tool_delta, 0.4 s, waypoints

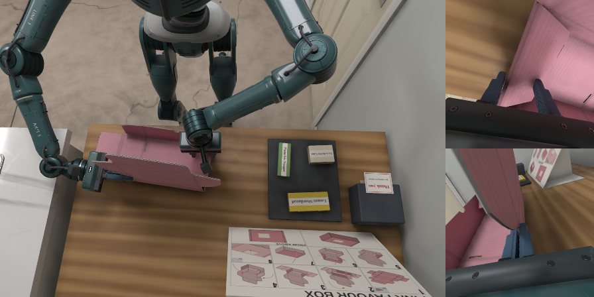R -301 855 204, 96 25 -9, -9 0 -100, 3. L -80 851 273, -1 100 -1, -100 -1 1, 50. Base. Camera 920, -2 95 32, 100 3 0

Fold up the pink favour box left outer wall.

R500499501501499500497 L512510503500506512494 B500500500
